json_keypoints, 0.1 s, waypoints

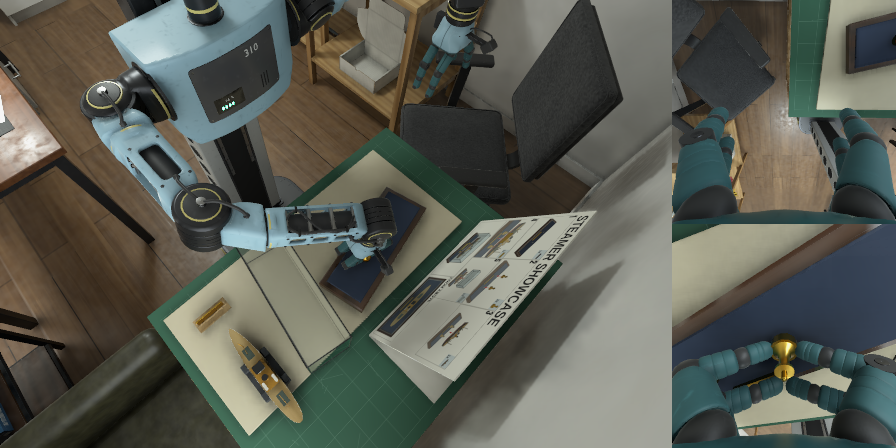R 502 -4 852, -12 3 -99, -24 -97 0, 18, tips 19 -17 109, 19 17 108, -19 9 104, -19 -9 105. L 378 366 1084, 0 0 -100, 0 -100 0, 112, tips 19 66 131, 19 -66 131, -19 -66 131, -19 66 131. Base. Camera 702 -278 1687, -32 30 -90, 69 72 0
{"right": {"points": [516.7, -6.9, 971.4, 506.3, 14.6, 852.3, 497.2, -21.9, 852.5], "thumb": [18.5, -16.7, 108.5], "index": [18.6, 17.1, 108.5], "middle": [-18.6, 9.3, 104.3], "ring": [-18.6, -8.7, 104.6]}, "left": {"points": [377.9, 366.0, 1203.5, 377.7, 300.0, 1083.6, 377.7, 431.7, 1083.4], "thumb": [18.6, 66.1, 131.1], "index": [18.6, -66.1, 131.0], "middle": [-18.6, -66.1, 131.0], "ring": [-18.6, 66.1, 131.0]}, "base": [0.0, 0.0, 0.000]}

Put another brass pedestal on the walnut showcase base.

{"right": {"points": [517.9, -7.7, 970.7, 505.0, 6.7, 851.7, 499.6, -15.1, 851.8], "thumb": [18.5, -11.7, 106.5], "index": [18.6, 9.1, 104.5], "middle": [-18.6, 9.0, 104.0], "ring": [-18.6, -7.8, 103.8]}, "left": {"points": [377.9, 365.2, 1203.7, 377.9, 299.2, 1083.8, 377.8, 430.9, 1083.7]}, "base": [0.4, 0.9, 0.000]}
